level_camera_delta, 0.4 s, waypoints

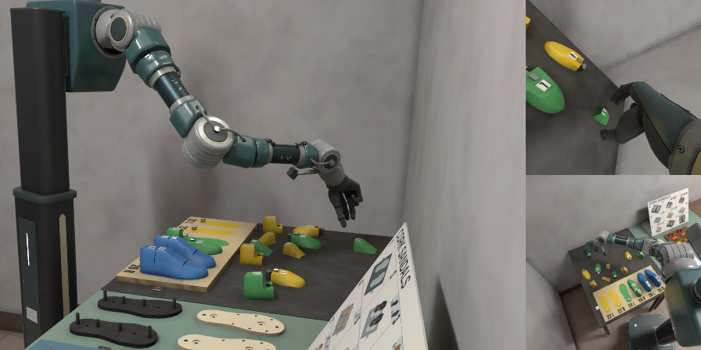R 249 417 1394, 31 94 -13, 38 0 92, 60, tips 15 9 125, 24 85 125, 7 84 126, -10 40 66, -21 39 60. Base. Camera 511, 1 21 98, 100 -4 0

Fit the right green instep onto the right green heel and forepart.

R552514510496502488499t500500500i500500500m500500500r500500500l500500499 B500501500
